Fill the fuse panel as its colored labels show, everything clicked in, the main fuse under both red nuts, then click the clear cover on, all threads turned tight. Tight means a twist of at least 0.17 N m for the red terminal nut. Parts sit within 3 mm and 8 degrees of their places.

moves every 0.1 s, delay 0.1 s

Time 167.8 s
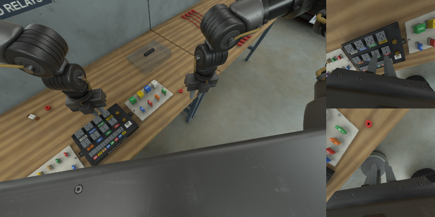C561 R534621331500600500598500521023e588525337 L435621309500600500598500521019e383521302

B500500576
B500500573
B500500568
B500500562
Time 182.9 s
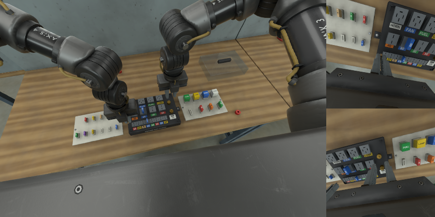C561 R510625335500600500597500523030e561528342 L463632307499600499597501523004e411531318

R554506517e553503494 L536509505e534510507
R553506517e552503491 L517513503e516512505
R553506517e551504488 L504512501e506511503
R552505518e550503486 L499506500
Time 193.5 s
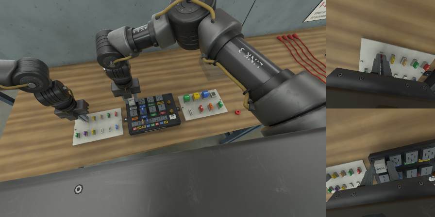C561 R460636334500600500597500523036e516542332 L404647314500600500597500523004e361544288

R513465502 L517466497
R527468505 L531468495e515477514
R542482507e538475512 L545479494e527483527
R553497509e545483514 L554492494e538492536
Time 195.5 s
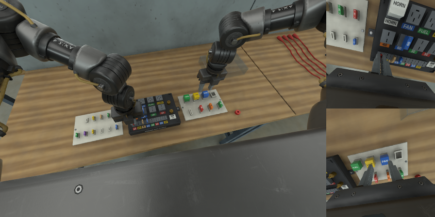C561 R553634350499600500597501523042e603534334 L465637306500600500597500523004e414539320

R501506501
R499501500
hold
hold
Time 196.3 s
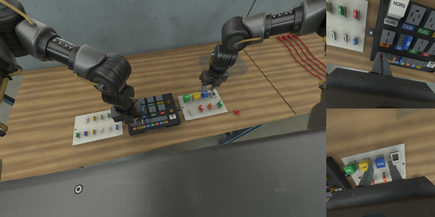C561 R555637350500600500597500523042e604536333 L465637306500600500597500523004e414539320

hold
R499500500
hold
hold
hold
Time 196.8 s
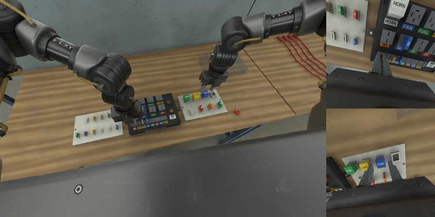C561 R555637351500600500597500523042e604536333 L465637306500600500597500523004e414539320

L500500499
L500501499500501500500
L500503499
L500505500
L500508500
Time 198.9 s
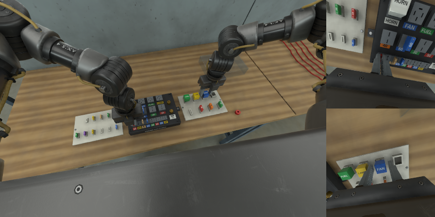C561 R555644351500600500597500523042e603541334 L465640306500600500597500523004e414541320

hold
hold
R500500500500500500460 L500498500500500500510
R500500500500500500460 L500498500500500500509
R500500500500500500460
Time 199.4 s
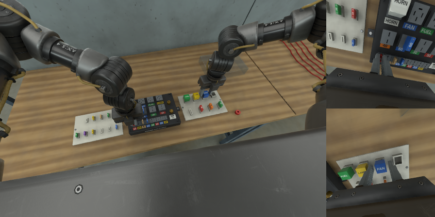C561 R555644350500600500597500523040e603541334 L465639306500600500597500523013e414541320

R500500499500500500467
hold
R500500500
R500496500 L499497499
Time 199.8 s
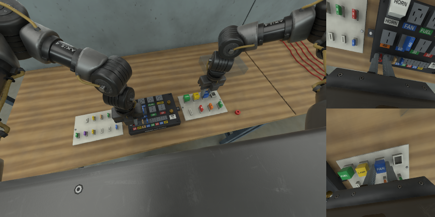C561 R555644350500600500597500523027e603541334 L465639306500600500597500523013e414541320

R500488500 L499490499
R495476499 L491483498
R486464498 L478478496
R472465495e479474506 L464483494500500500506e463482486
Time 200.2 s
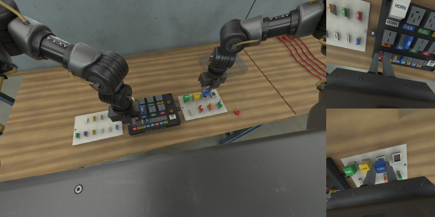C562 R553637350499600500597500523027e603538333 L462634305500600500597500523013e412537319

R456477493 L454495493e454492483
R446490491 L448504493e447502479
R443497492 L448507493e447507476
R443498492 L449507492500500500500e446507471
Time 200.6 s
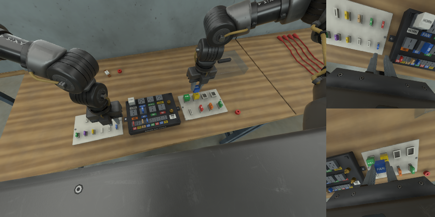C561 R536629347500600500597500523027e591530338 L444632303500600500597500523019e395533313

R444499490 L450507492e446508466
R445499490500500500500 L452509492e451509464
R445498491 L456513493e459511466
R444499491 L467517495
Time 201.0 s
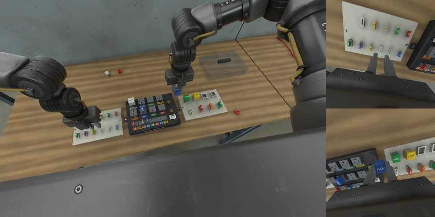C561 R512628344500600500597500523027e569531342 L424636300500600500597500523019e372537299

R445499491 L483517498
R445499491 L495513500
R446499491 L500506500
R447501492
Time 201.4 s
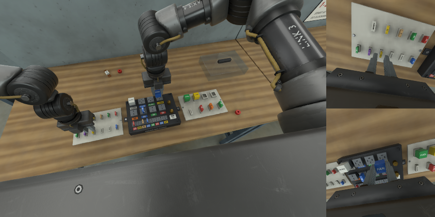C561 R489628340501600500597499523027e547532341 L417642299500600500597500523019e365542292

R452504492
R464509494
R482513497
R496512500
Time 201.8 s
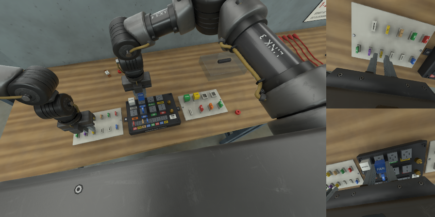C561 R472631337501600500597499523027e528536337 L417642299500600500597500523019e365543292

hold
hold
hold
hold
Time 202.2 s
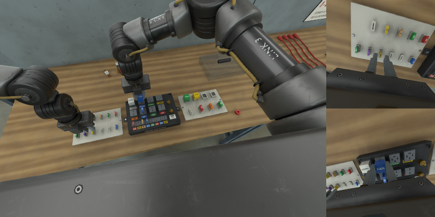C561 R471633337500600500597500523027e526538336 L417642299500600500597500523019e364543292

hold
hold
hold
R501500500
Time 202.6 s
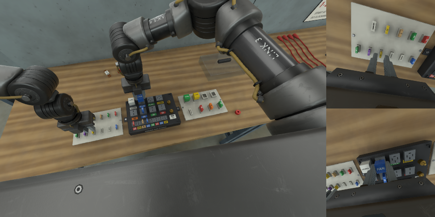C561 R471633337500600500597500523027e526538336 L417642299500600500597500523019e365543292

R501500500
hold
R501500500
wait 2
R500500500
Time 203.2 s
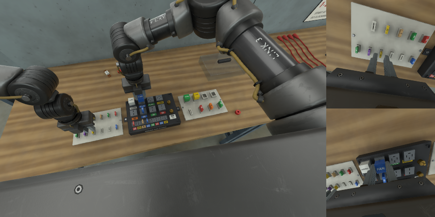C561 R472633337500600500597500523027e527538336 L417642299500600500597500523019e365543292

R499502500e498498499
R499503500
R499504500
R500506500
R501508500
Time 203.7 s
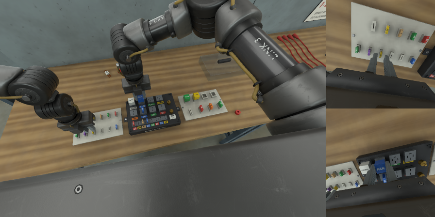C561 R471634337500600500597500523027e526538336 L417642299500600500597500523019e365543292

R501510500
R501512500
R500515500
R500517500
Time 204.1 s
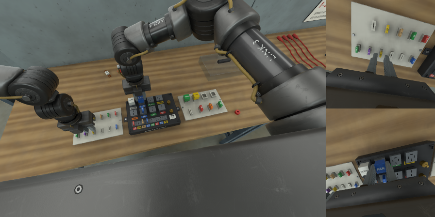C561 R471636338500600501597500523027e526539337 L417642299500600500597500523019e364543293

R501515500
hold
hold
R501507500 L500504502
R501502500 L500508502
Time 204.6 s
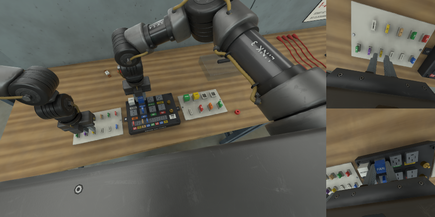C561 R471637338500600501597500523027e526540337 L417642299500600500597500523019e364543293

R500499500 L500510502
R500498500 L500509501
L501507500
L501506499
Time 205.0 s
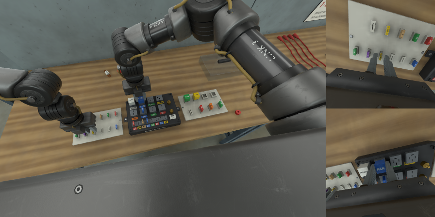C561 R471636337500600500597500523027e526540336 L417645299500600500597500523019e365546292

hold
hold
hold
R500498500500500500510 L500500500500500500481
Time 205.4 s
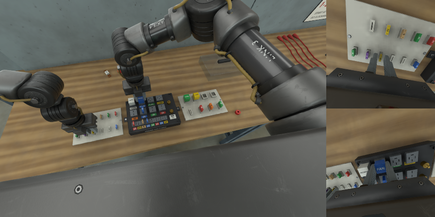C561 R471637337500600500597500523027e526540336 L417647299500600500597500523019e365547293

R500498500500500500509
hold
R501500499
hold
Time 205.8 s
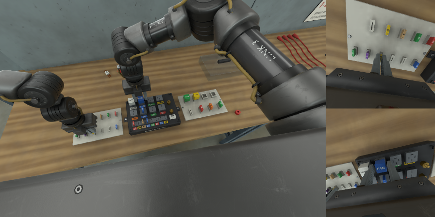C561 R471636337500600500597500523036e526540336 L417647299500600500597500523004e365547293

hold
R500496500 L500495500
R500489500 L500487500
R505478500 L507476501
R513466501 L520466502
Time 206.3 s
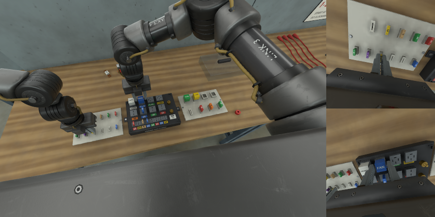C561 R471634337500600500597500523036e526538336 L417645299500600500597500523004e365545292

R526469503 L535468505e533470527
R542484505 L549481507
R552499507499500500506 L557493509
R554507508e550499510 L559497510
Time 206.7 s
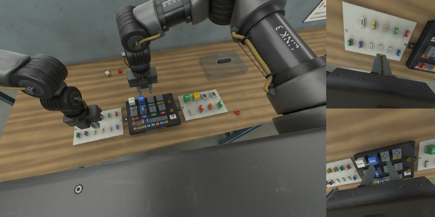C561 R481624338500600501597500523036e538530339 L430634301500600500597500523004e377535303

R553510507e548500507 L558498509
R553509506 L558499508
R553508506 L556500508
R554509506 L553503508e553502515
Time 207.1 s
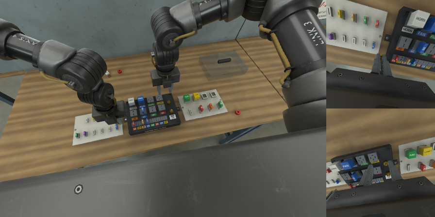C561 R503627341500600500597500523042e558530342 L454633305500600500597501523004e402534316

R552512506 L539508506
R547515506 L520513503
R535518504 L505512501
R517518502 L498507500
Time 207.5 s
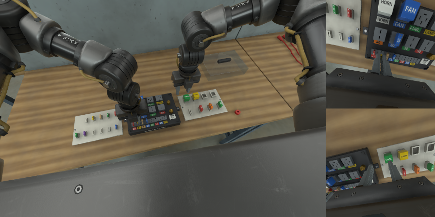C561 R524631344500600500597500523042e578533341 L470635307499600500597501523004e418537321

R505514500
R501507500
hold
hold
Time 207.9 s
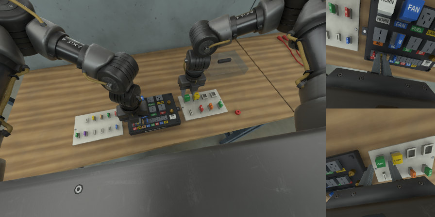C561 R530637344500600500597500523042e583538341 L470637307500600500597500523004e419539321

hold
L500500500
R499500500
hold
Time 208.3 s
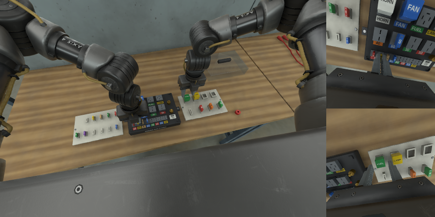C561 R530637344500600500597500523042e582538341 L470637307500600500597500523004e419539321

hold
R499500500
hold
hold
hold
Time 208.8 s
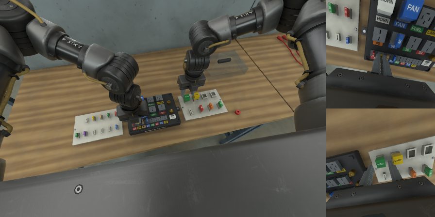C561 R529637344500600500597500523042e582538341 L470637307500600500597500523004e419539321

L500501500
L500502500500499500500
L500503500
L500504500
L500507500
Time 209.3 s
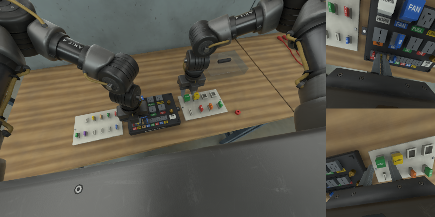C561 R529637344500600500597500523042e582538341 L470638307500600500597500523004e419539321

L500511500
L500514500
L500517500
L500515500
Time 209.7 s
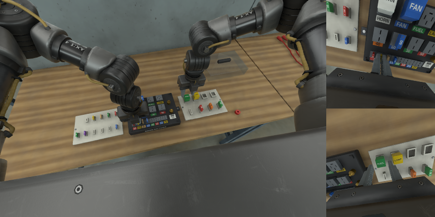C561 R529637345500600500597500523042e582538342 L470639308500600500597500523004e419541322

hold
hold
R500504502 L500508500
R500508502 L500502500
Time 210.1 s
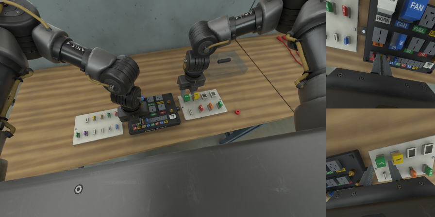C561 R529637345500600500597500523042e582538342 L470640308500600500597500523004e419541322

R500512501 L500500500
R500514500e496506502 L500498500
R500512499e496505501
R500508500
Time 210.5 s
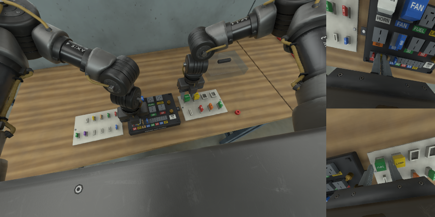C561 R530643344500600500597500523042e581541342 L470640307500600500597500523004e419542321

R500505500
hold
hold
hold
R500500499500500500460 L500498500500500500510
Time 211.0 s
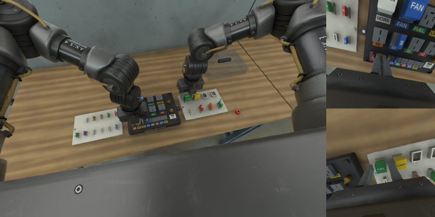C561 R529643345500600500597500523042e581541342 L470639307500600500597500523004e419540321

R500500499500500500460 L500498500500500500509
R501500500500500500460
R500500500500500500472
R500500500
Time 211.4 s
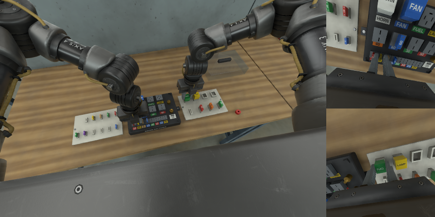C561 R529643344500600500597500523027e581541342 L470638307500600500597500523014e419540321

hold
R500496500 L499496500
R500489500 L499489500
R496477499 L491481502
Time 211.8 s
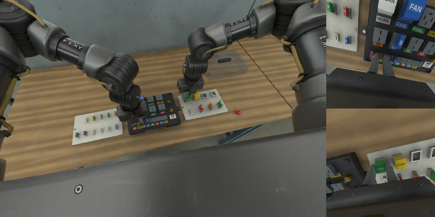C561 R529642344500600500597500523027e581541342 L470637307500600500597500523013e419540321

R488465498 L477477507
R473465497 L463483512500500500506e460481488
R458475496 L453497515e453493486
R448488495 L449509517e450506484
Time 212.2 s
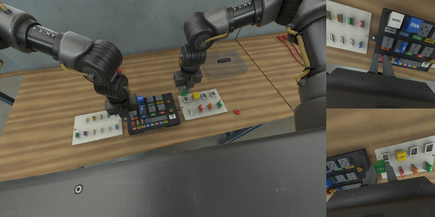C561 R522630344500600500597500523027e577533342 L459631311500600500597500523013e408533318

R445497494 L448514517e451510481
R445499494 L449514517e455509479
R445498494 L452514516e460509479
R448499494 L463515512
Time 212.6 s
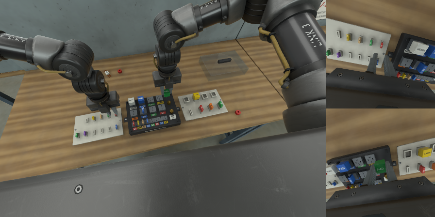C562 R500629341501600499597500523027e557532342 L438636318500600499597500523019e389536310

R453504495 L479516506
R467509497 L493513503
R484513499
R497512500
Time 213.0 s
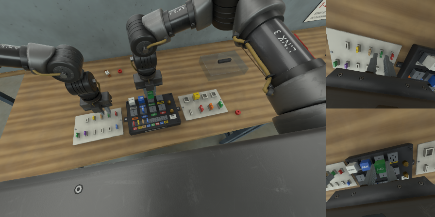C561 R483631339501600499597499523027e539535340 L431642320500600500597500523019e381540306

hold
hold
hold
hold
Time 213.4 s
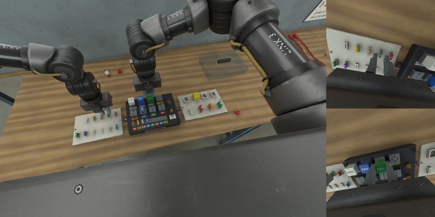C561 R482633339500600500597500523027e537537340 L430642321500600500597500523019e381541306

L500500500
hold
hold
R500501500
